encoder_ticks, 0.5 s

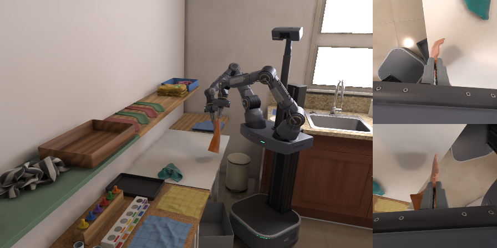R joints -82 -31 -101 120 -33 55 -81, 323 -328 1001, 8 38 -92, -98 21 0, 3. L joints -48 52 14 77 -42 76 -73, 405 -154 1096, 28 18 -94, 53 -85 0, 3. Torso joints 593. Base. Camera 1532 1277 1670, -49 -81 -33, -86 51 1
1116,1694,902,3408,1668,2675,1131,3,1496,2640,2205,2924,1568,2912,1220,3,593,0,0,2048

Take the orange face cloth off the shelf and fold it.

1051,1771,863,3381,1604,2700,1193,0,1499,2675,2180,2914,1664,2908,1430,0,593,0,0,2048
